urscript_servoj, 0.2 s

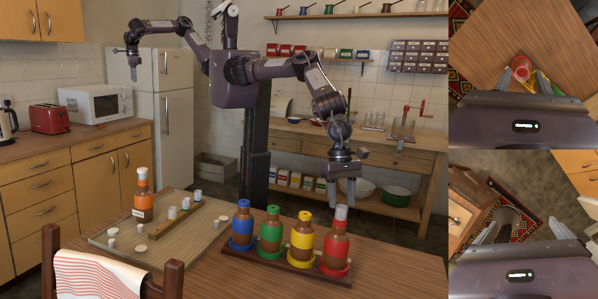R joints -26 143 29 92 -79 45 123, 488 -337 495, 0 0 -100, 0 -100 0, 110. L joints 72 121 -107 59 -50 16 -57, 7 842 240, 2 29 -96, 100 -7 0, 51. Torso joints 845. Base. Camera 613 1502 646, -33 -90 -29, -94 33 3
servoj([-0.4512, 2.4875, 0.5114, 1.6070, -1.3727, 0.7902, 2.1393]) # right
rq_move(0) # right
servoj([1.2533, 2.1164, -1.8741, 1.0352, -0.8688, 0.2769, -0.9863]) # left
rq_move(138) # left
set_torso([0.845])
set_base([0.000, 0.000, 0.0000])

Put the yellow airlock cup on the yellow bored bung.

servoj([-0.4521, 2.4879, 0.5120, 1.6068, -1.3721, 0.7901, 2.1401]) # right
servoj([1.2153, 2.1747, -1.7924, 1.1580, -0.9078, 0.2256, -0.9546]) # left
set_base([0.000, 0.000, 0.0001])
